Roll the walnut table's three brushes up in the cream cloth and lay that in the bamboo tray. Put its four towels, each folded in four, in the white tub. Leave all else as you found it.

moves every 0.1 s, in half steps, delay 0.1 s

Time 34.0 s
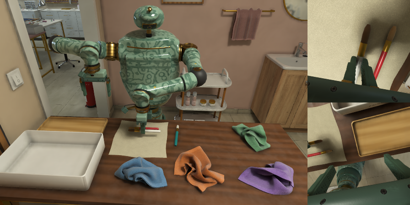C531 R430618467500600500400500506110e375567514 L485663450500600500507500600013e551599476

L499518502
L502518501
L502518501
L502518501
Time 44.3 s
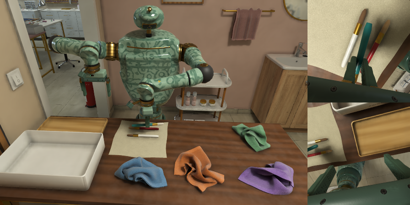C531 R430618467500600500400500506110e375567514 L490656457500600500496500600013e559593476

L472542506500518500500
L482540505
L495528502
L499518502
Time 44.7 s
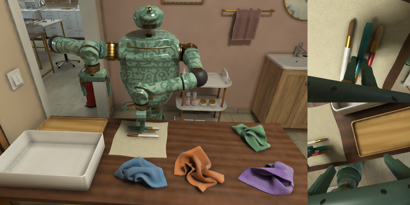C531 R430618467500600500400500506110e375567514 L485664457500600500507500600013e554599476

L502518501
L502518501
L500518500
L499512502
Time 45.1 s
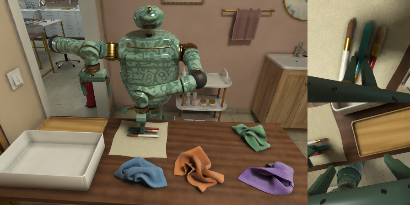C531 R430618467500600500400500506110e375567514 L485668457500600500507500600013e554602476

hold
hold
hold
L502498501500500500510
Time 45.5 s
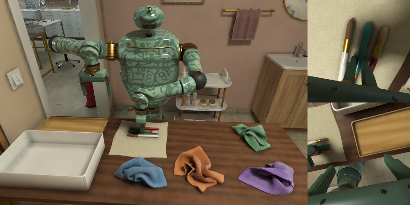C531 R430618467500600500400500506110e375567514 L485669458500600500507500600013e554602476

L502498501500500500508
hold
hold
L500496500
L500478500
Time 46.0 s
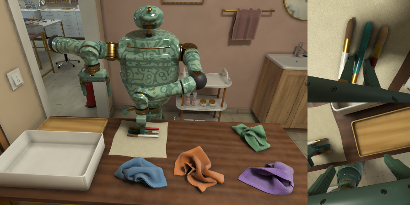C531 R430618467500600500400500506110e375567514 L485669457500600500507500600021e554602476

L500462500500500500537
L499468502
L499486502500500500540
L499496502500500500540
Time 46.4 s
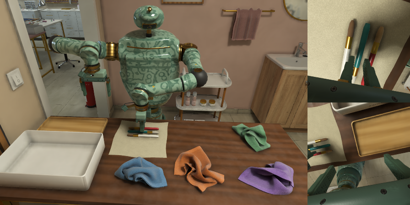C531 R430618467500600500400500506110e375567514 L485663458500600500507500600021e555598476

L502498501500500500540
L502498501500500500540
L500498500500500500533
hold
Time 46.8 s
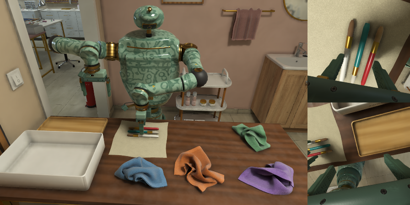C531 R430618467500600500400500506110e375567514 L485663457500600500507500600094e555598476

hold
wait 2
L500510500500500500503
L501522498500500500506
L500526496
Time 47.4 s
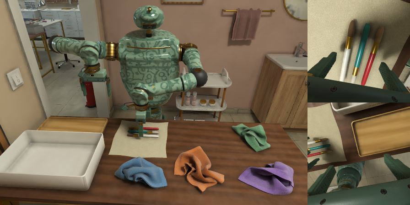C531 R430618467500600500400500506110e375567514 L485665457500600500507500600100e554600476

L500522496
L501514498
hold
hold
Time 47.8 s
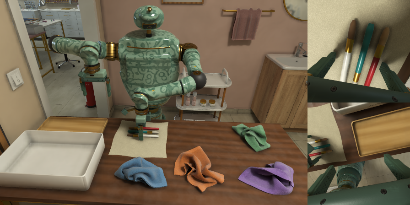C531 R430618467500600500400500506110e375567514 L485669456500600500507500600100e554602476

L499498502500500500495
hold
L500498500500500500496
hold
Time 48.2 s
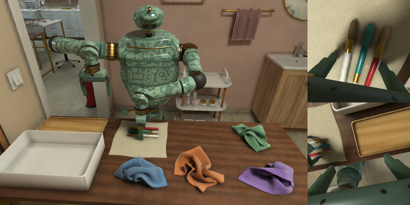C531 R430618467500600500400500506110e375567514 L485669456500600500507500600091e554602476

hold
L500500500500500500495
hold
L501500503500500500496
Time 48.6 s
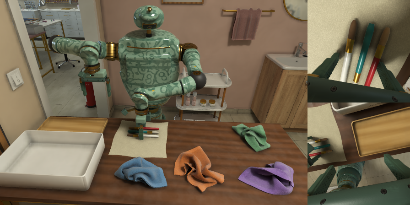C531 R430618467500600500400500506110e375567514 L485669456500600500507500600086e554602476

L501498503
hold
L500498500500500500495
hold
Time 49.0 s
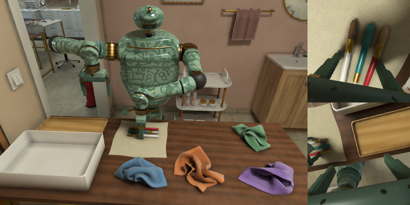C531 R430618467500600500400500506110e375567514 L485669456500600500507500600077e554602476

L500500500500500500496
hold
hold
L499498502500500500495
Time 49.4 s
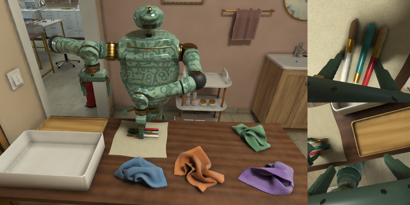C531 R430618467500600500400500506110e375567514 L485669456500600501507499600073e554602476

hold
L500498500500500500496
hold
hold
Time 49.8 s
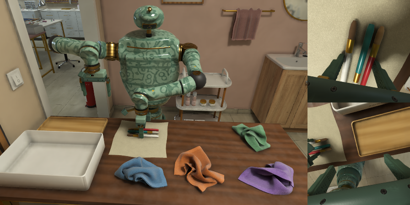C531 R430618467500600500400500506110e375567514 L485669456500600501507499600064e553602476

L502500501499500502495
hold
L499500502500500500495
L499498502
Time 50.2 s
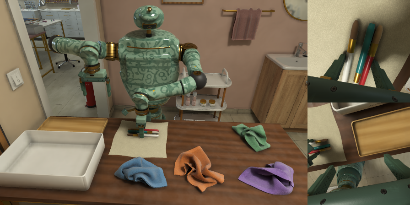C531 R430618467500600500400500506110e375567514 L485669456499600500507500600054e554602476

hold
hold
L500500500500500500495
hold
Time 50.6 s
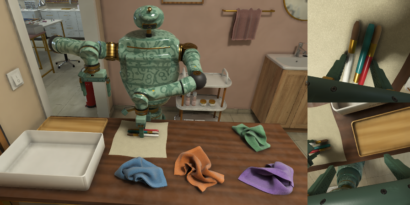C531 R430618467500600500400500506110e375567514 L485669456500600500507500600049e554602476

L500500500500500500496
hold
L502498501500500500511
hold
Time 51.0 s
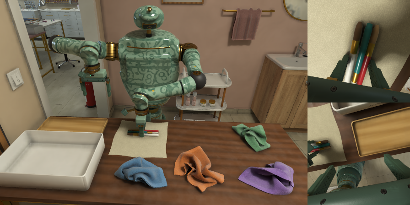C531 R430618467500600500400500506110e375567514 L485669456500600501507499600045e554602476

hold
hold
L499494502
L499466502
L500442500
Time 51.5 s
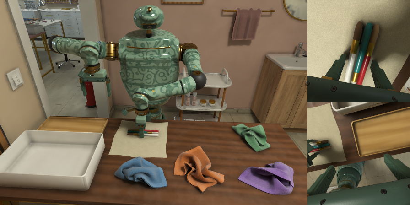C531 R430618467500600500400500506110e375567514 L485668456500600501507499600056e554600476

L502454501
hold
L500498500
hold
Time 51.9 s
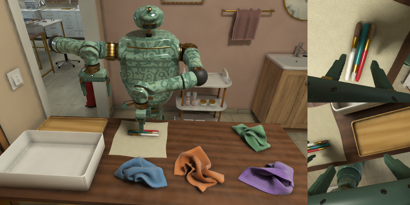C531 R430618467500600500400500506110e375567514 L485660456500600501507500600056e554597476

R504500502500498500493 L503498504500500500497
R513510506500484500500 L517500515
R524522510500470500494 L531500524498500499496
R529526510500466500500 L539502528
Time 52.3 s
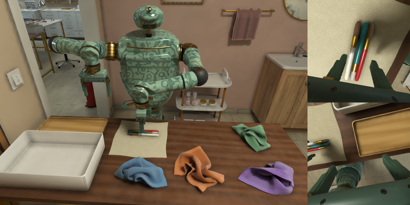C531 R432619468500600500400500498096e376568512 L487660458500600500507500600049e558596476

R530526511500464500493 L541500529500500500496
R530528511498464499500 L539502530
R530528511498464499494 L539502530502500501496
R529528510500464500500 L539502530
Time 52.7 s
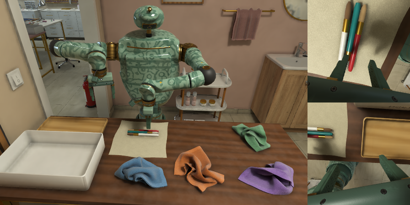C531 R438626470500600500404500472083e378573509 L495661464500600500507500600041e568596477

R529528510500464500493 L541500529501500498497
R530526511501464498500 L539500528
R530526511500464500493 L539500530500500500496
R529528510500464500500 L539500530
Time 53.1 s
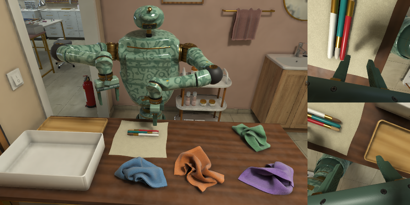C531 R444632472500600501415500447069e381577504 L504661471500600500507500600034e576595479

R528528511500464500494 L538502528
R530528512498464499500 L522500518
R530526511499464497493 L507500508
R529526510501464498500
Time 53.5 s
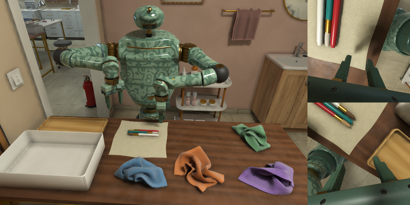C531 R451638474500600500433500426056e384582500 L510661475499600500507500600034e582595481

R529528510500464500493
R530528511500464500500
R529528510498464499495
R522536509498466499500
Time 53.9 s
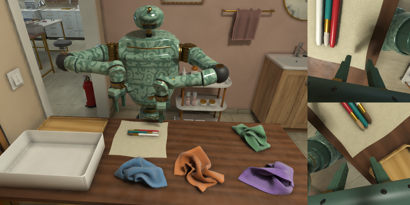C531 R457644476500600501455500411044e388588497 L510661475500600500507500600034e581595481

R518544509500470500495
R516548508500472500500
R517550506500470500494
R517550506500470500500
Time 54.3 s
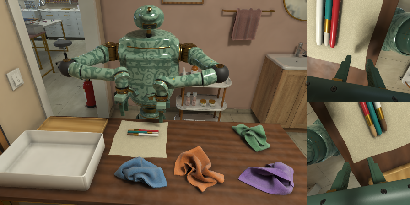C531 R461654478500600500477500403033e391596495 L510661475500600500507500600034e581595481

R516546508500472500500e513548497
R511528505498484499500
hold
hold
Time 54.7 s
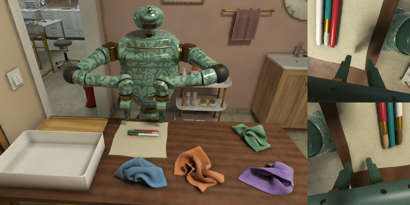C531 R464662478500600500493500400033e393603494 L510661475500600500507500600034e581595481

R499498502500500500500
R499502502 L500502500
R500512500 L500512500
R500522500 L500522500
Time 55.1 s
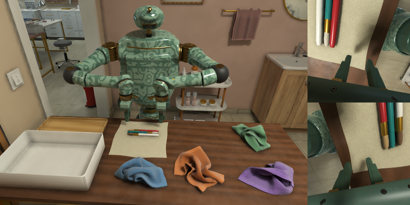C531 R464663479500600500493500400033e393603494 L510662475500600500507500600034e581596481

R500526500 L500526500
R500528500 L500528500
R500524500 L500524500
R500518500 L500518500
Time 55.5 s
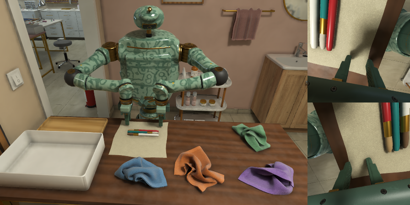C531 R464668478500600500493500400033e394606495 L510668475500600500507500600034e581599481

R500510500 L500510500
hold
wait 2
L501502503
L501504503
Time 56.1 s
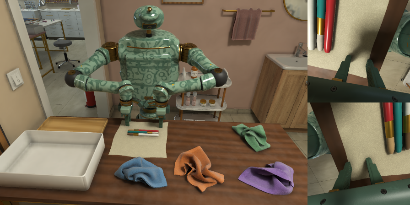C531 R464669478500600500493500400033e394608495 L510669475500600500507500600034e581600481

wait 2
R499504502501500498496 L500504500500500500496
R499504502501500498493 L500502500500500500493
R499504502502500501500
R499504502502500501497 L500502500500500500497
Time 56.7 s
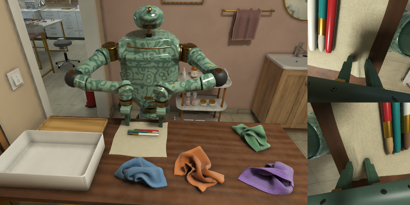C531 R464669478500600500493500400027e394608495 L510669475500600500507500600027e581600481

hold
R499504502500500500497 L502502501500500500497
hold
hold
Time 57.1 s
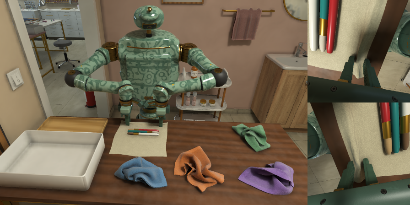C531 R464669478500600500493500400021e394608495 L510669475499600500507500600021e581600481

R499504502502500501496 L500502500501500498496
hold
L500502500500500500500
hold
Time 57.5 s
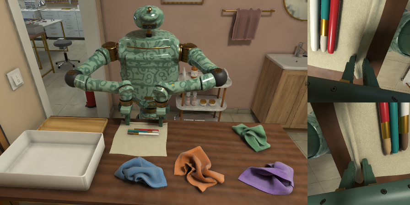C531 R464669478500600500493500400017e394608495 L510669475500600500507500600017e581600481

R499504502500500500495 L500502500500500500495
hold
hold
hold
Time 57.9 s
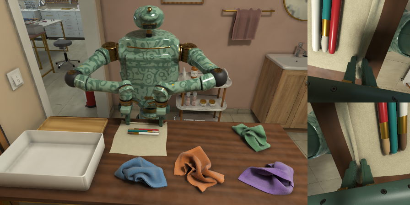C531 R464669478500600500493500400012e394608495 L510669475500600500507500600013e581600481

R499504502500500500497 L500502500500500500497
R499504502500500500506 L502502501500500500497
L501502503500500500497
R500504500
